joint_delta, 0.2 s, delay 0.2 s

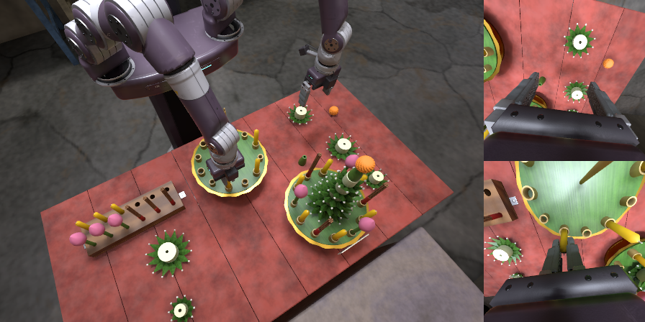R joints -21 51 3 96 0 29 21, 473 -33 956, 1 0 -100, 1 100 0, 15. L joints 29 30 13 112 0 24 -29, 373 365 1004, 0 0 -100, 0 100 0, 94. Torso joints 811. Base. Camera 766 -149 1662, -40 23 -89, 50 86 0

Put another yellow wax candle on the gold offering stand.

R500496500503501501500520 L500499500501500500500500 B500500500
